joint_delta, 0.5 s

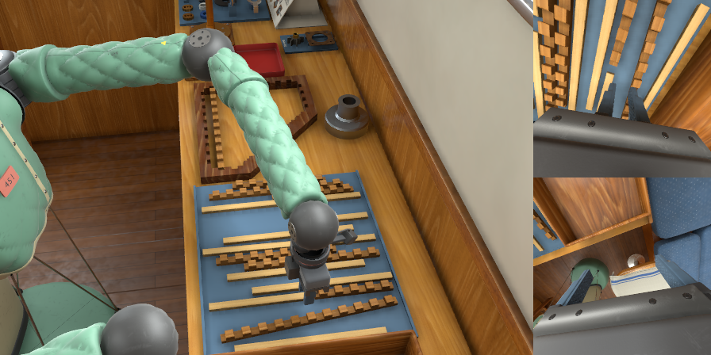R joints 7 106 8 111 110 -97 23, 568 -610 1074, 0 0 -100, 0 -100 0, 110. L joints 105 -4 -104 69 109 -81 82, 802 -296 909, -1 0 -100, 21 -98 0, 23. Torso joints 510. Base. Camera 706 -942 1871, 2 71 -70, 100 -2 0

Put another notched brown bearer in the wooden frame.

R500500501501501500501500 L485469501453493500489500 B500500500
